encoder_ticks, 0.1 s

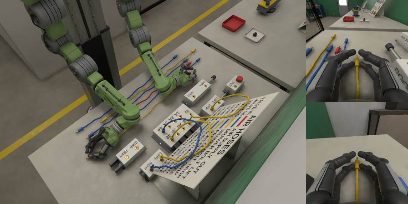R joints -6 -12 60 26 74 115 -20, 458 -390 30, -7 -94 -34, -100 7 0, 4, tips 19 -10 146, 18 10 147, -18 12 148, -18 -13 148. L joints -18 -7 46 41 66 130 -30, 461 308 30, -1 94 -34, 100 1 0, 5, tips 18 10 146, 18 -10 147, -18 -12 148, -18 13 148. Torso joints 750. Base. Camera 903 -415 939, -41 38 -83, 69 72 -1
1978,1909,2730,2349,2888,3361,1822,4,19,-10,146,18,10,147,-18,12,148,-18,-13,148,1841,1963,2568,2511,2804,3529,1710,5,18,10,146,18,-10,147,-18,-12,148,-18,13,148,750,0,0,2048

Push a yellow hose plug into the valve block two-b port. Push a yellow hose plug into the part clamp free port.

1984,1917,2786,2352,2895,3411,1750,4,19,-10,146,18,10,147,-18,-1,142,-18,-3,144,1857,1996,2615,2495,2795,3585,1631,5,18,10,146,18,-10,147,-18,-1,143,-18,6,145,750,0,0,2048
